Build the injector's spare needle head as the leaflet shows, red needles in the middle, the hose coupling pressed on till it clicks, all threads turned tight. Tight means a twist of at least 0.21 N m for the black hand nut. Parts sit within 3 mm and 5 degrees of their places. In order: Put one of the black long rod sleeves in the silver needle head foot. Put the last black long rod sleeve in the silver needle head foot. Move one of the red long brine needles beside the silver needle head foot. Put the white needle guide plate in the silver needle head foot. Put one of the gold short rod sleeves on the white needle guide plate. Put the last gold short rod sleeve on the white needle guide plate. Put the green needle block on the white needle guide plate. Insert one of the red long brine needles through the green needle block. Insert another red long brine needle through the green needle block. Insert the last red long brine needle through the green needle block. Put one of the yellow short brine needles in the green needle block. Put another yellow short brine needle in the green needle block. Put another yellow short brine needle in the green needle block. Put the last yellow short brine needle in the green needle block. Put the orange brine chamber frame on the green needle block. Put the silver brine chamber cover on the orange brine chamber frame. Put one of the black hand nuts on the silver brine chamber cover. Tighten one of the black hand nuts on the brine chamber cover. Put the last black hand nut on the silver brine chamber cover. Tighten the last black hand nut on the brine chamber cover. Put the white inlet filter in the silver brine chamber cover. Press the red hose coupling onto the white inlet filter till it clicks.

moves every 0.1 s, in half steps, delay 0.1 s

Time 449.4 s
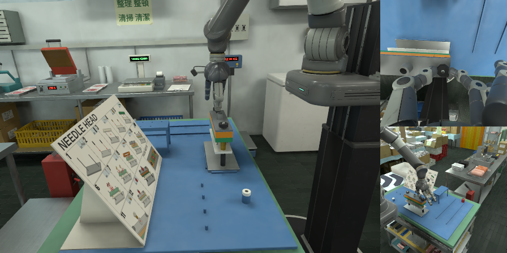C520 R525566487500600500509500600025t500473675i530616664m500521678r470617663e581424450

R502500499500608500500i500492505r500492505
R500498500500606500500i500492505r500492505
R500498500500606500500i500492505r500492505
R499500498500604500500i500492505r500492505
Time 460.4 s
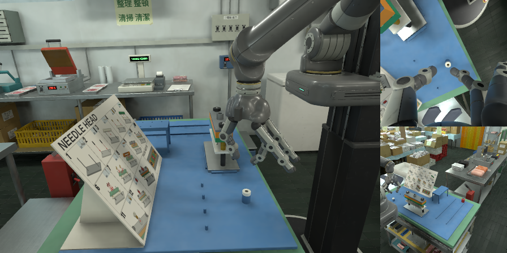C520 R536580399501600501583500444031t500472676i530622659m500526678r470625657e616451400

R503548472
R502528484
R501512494
hold
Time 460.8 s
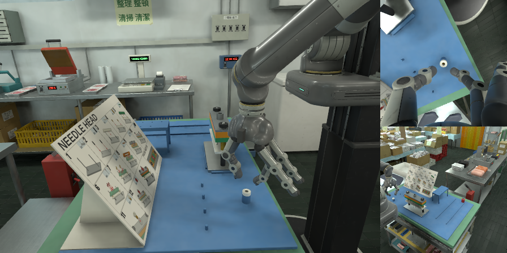C520 R537589393500600501582500443031t500472676i530622659m500526678r470625657e614458395

R500500500
hold
hold
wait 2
R500508500
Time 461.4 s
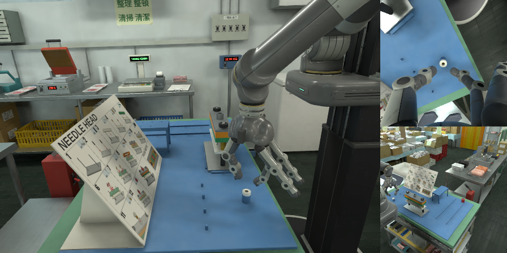C520 R537589393500600500582500443031t500472676i530622659m500526678r470625657e614458395

R500518500
R498530501498498501500e494522487
R498538501
R500538500
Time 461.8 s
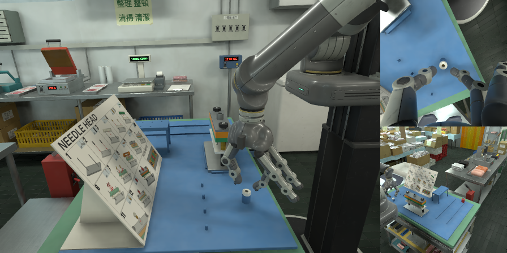C520 R537594393500600500583500444031t500472676i530622659m500526678r470625657e613461393

R500530500
R501520502
R501512502
R500504500
